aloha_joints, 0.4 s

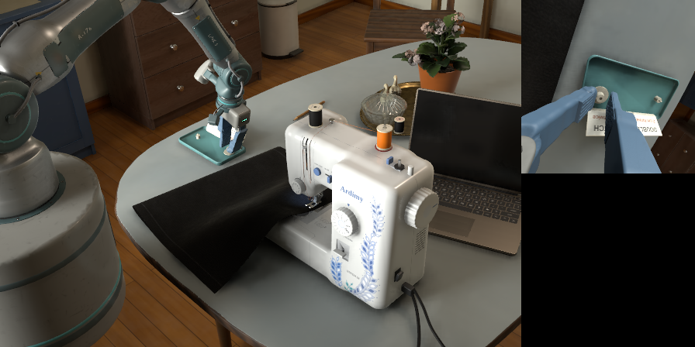R joints -6 69 80 29 31 -12, 658 132 780, 3 25 -97, 10 96 26, 20. Torso joints 286. Base. Camera -312 -979 1683, 58 59 -57, 68 -73 -7
[-0.110, 1.201, 1.394, 0.503, 0.544, -0.216, 0.22, 0.286, 0.000, 0.000, 0.000]

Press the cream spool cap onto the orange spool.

[-0.107, 1.217, 1.388, 0.525, 0.532, -0.242, 0.22, 0.286, 0.000, 0.000, 0.000]
